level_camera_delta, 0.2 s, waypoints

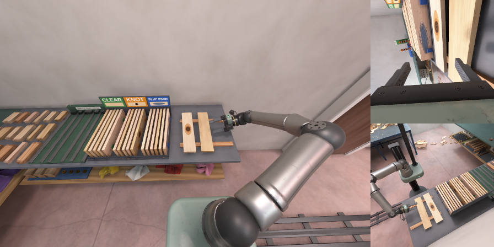R 180 619 524, -93 38 -5, 38 93 -1, 96. Base. Camera 738, 0 74 67, 100 0 0

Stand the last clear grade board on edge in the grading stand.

R529516499501503516500 B500499500
